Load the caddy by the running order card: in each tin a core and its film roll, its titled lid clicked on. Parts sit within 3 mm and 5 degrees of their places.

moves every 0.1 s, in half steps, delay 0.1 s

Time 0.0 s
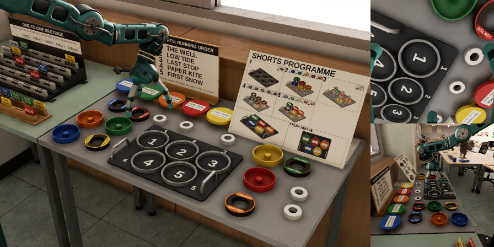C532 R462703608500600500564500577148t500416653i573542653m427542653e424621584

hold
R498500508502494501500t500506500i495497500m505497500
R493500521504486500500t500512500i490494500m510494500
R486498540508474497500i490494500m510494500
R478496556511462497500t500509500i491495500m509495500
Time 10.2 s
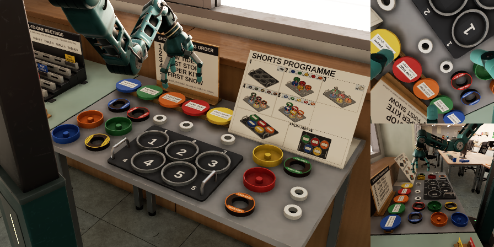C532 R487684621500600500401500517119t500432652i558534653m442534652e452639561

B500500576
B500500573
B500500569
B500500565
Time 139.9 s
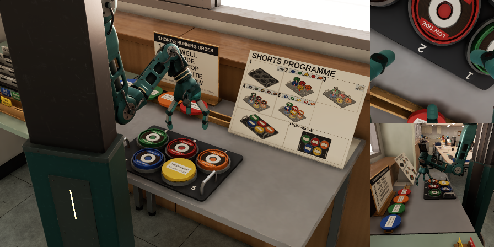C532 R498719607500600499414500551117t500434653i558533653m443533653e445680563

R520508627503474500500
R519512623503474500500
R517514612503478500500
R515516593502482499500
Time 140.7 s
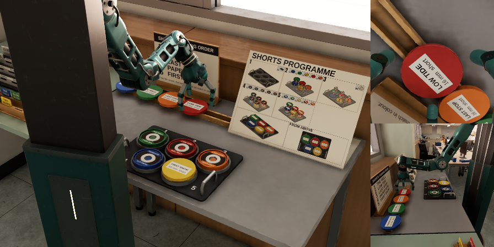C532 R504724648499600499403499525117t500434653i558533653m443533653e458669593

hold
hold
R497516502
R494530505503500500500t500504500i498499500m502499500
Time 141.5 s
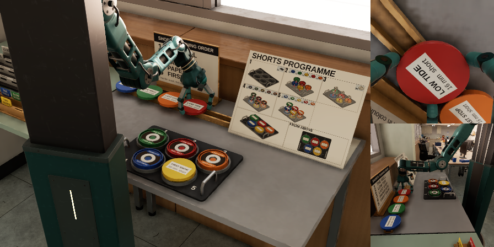C532 R503729650500600501403499524103t500441653i552530652m448530653e458668594

Rt500507500i484491499m516491499
Rt500522498i468481494m533481494
Rt500535494i455474486m545474486
Ri457475487
R499498498i458476487
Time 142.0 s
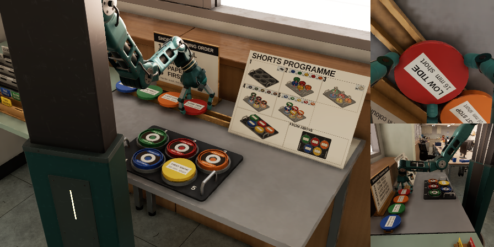C532 R503730650500600501403499524099t500441652i549528652m450529652e458668594

R499486498
R500472500
R500462497
R500462490
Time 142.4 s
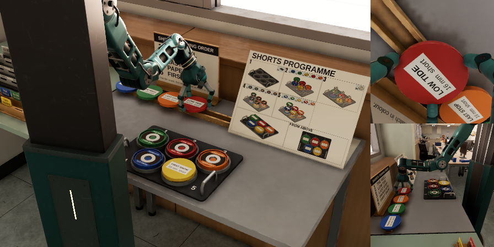C532 R503726650500600501403499524099t500441652i549528652m450529652e458668594

R496474473
R493486452
R487490426
R484490406
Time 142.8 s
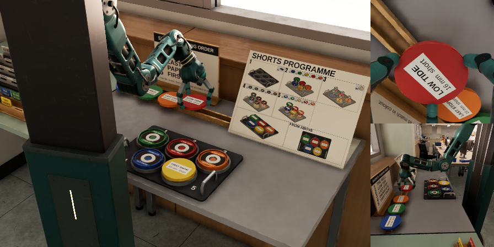C532 R502720642500600501403499524099t500441652i549528652m450529652e456671589

R480492388
R478494377497498500500
R477498372
R477504375
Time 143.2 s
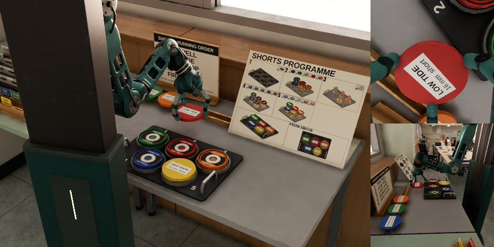C532 R498719617500600501403500523099t500441652i549528652m450529652e448679570

R478508379500500500500
R481510387
R482512404
R486512424
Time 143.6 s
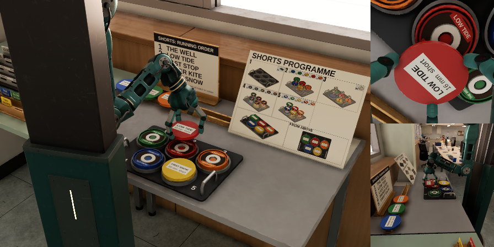C532 R493720591500600501403500523099t500441652i549528652m450529652e435681549

R492508448
R495504468498498501500
R499502486
R499502496499500498500
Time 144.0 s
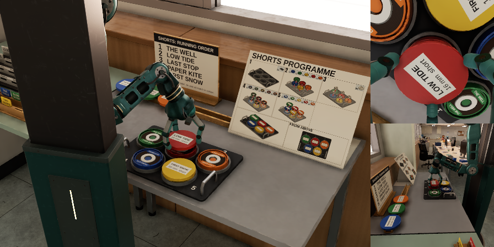C532 R491722581499600501403499522099t500441652i549528652m450529652e427680542

hold
hold
R501510502
R501522502t500533495m543474487
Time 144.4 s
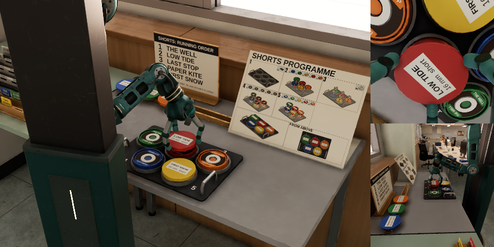C532 R491722581500600501403500522099t500441652i549528652m450529652e426680542

R501526502498502501500m543474487
R500524500m543474487
R501522502m543474487
R500522500m543473487
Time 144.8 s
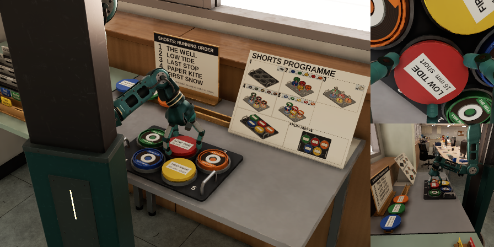C532 R491728581500600500403500523099t500441652i549528652m450529652e426680542

R500520500m543473487
R499524498m543473487
R499524498
Rt500525498i467481493m534480493
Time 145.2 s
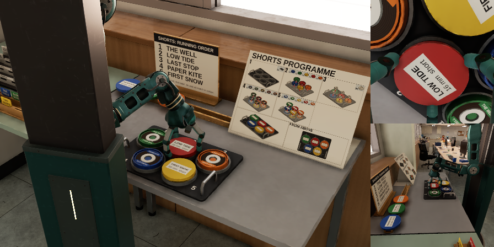C532 R492729581501600501403501523099t500441652i549528652m450529652e426680542

R500510500t500509500i489493500m512493500
R500500500t500499500i500500501m500500501
R500500500t500499500i501501500m499501500
R499500498500500500500t500498500i501501500m499501500
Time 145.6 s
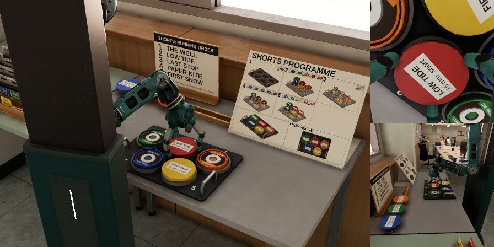C532 R492729581500600500403500523102t500439652i550529653m448530652e426680542

Rt500498500i501501500m499501500
Rt500495500i505503500m496502500
Rt500495500i506503500m495503500
R501500502t500497500m496502500
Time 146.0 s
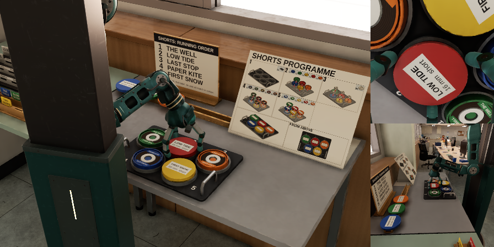C532 R491729581500600500403500523109t500436652i553531652m446531652e426680542

Rm499501500
Rt500501500
R500492500
R500478500
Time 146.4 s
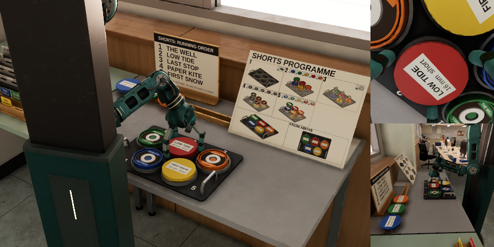C532 R491729581500600500403500523115t500434652i556533652m443533652e426680542

R500468503
R499464506
R498470517t500499500i501501500m499501500
R496482537500502500500
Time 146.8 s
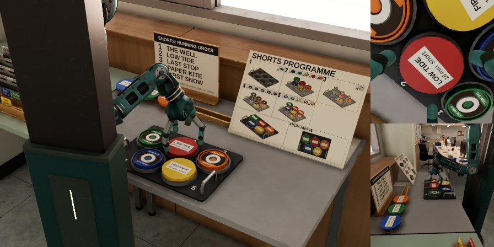C532 R491722582500600500403500523115t500435652i557533652m443533652e427680542

R493492562500504500500
R489492586498506501500t500499500
R488490607500506500500
R488490622501508502500
